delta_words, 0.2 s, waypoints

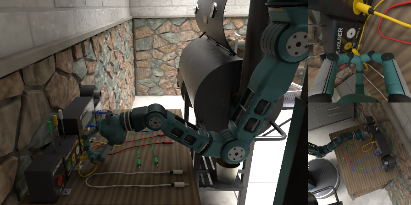R -206 433 631, -66 74 -14, 75 63 -19, 0, tips 0 -5 135, 9 5 138, -9 5 138. Base. Camera 1354, -1 37 93, 100 2 0

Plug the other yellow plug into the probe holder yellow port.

R right 0 tipnear 1 tipleft 3 open 26t500520481i470482463m530483464
